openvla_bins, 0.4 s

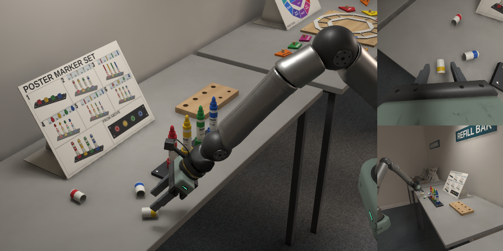R -86 191 1404, -70 63 34, -4 -51 86, 52. Base. Camera 1712, -1 -86 -51

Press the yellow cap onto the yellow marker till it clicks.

127 130 129 128 126 128 121 128 128 128
